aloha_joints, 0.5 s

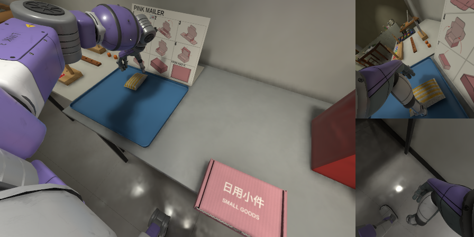R joints 2 47 -52 73 5 -20 140, 28 -304 437, -10 60 -80, 13 -78 -61, 45, tips 15 17 124, 21 77 125, 4 77 125, -13 77 122. L joints 116 52 -107 57 63 -84 113, 559 535 844, 0 0 -100, 20 -98 0, 88, tips 15 5 124, 21 -98 125, 4 -98 125, -12 -98 122. Torso joints 386. Base. Head 32 54. Camera 162 38 1255, 50 30 -81, 52 -85 0
[2.018, 0.902, -1.869, 0.993, 1.108, -1.472, 1.975, 0.92, 0.015, 0.005, 0.124, 0.021, -0.098, 0.125, 0.004, -0.098, 0.125, -0.012, -0.098, 0.122, 0.031, 0.813, -0.907, 1.273, 0.091, -0.353, 2.449, 0.47, 0.015, 0.017, 0.124, 0.021, 0.077, 0.125, 0.004, 0.077, 0.125, -0.013, 0.077, 0.122, 0.386, 0.000, 0.000, 0.000, 0.551, 0.950]

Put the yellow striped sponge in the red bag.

[1.943, 0.879, -1.859, 0.949, 1.101, -1.414, 1.996, 0.92, 0.015, 0.005, 0.124, 0.021, -0.098, 0.125, 0.004, -0.098, 0.125, -0.012, -0.099, 0.122, 0.030, 0.813, -0.906, 1.273, 0.090, -0.353, 2.449, 0.47, 0.015, 0.017, 0.124, 0.021, 0.077, 0.125, 0.004, 0.076, 0.125, -0.013, 0.077, 0.122, 0.386, 0.000, 0.000, 0.000, 0.551, 0.949]
